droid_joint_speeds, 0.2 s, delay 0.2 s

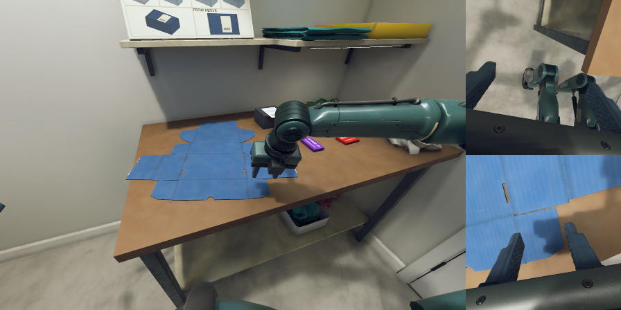R joints 106 47 -103 118 80 -76 82, 460 -160 59, 34 3 -94, -13 -99 -8, 50. L joints 52 99 -32 115 115 -94 30, 329 401 150, 12 -25 -96, 11 -96 26, 110. Torso joints 249. Base. Head -9 36. Camera 115 -13 393, 80 -12 -59, -15 -99 0

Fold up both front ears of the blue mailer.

[0.04, 0.00, -0.03, 0.00, 0.03, 0.02, 0.00, 0.54, 1.27, -0.77, -1.37, -0.11, -0.39, 0.20, 0.36, 0.00, -0.005, 0.000, 0.000, 0.00, 0.00, 0.00]
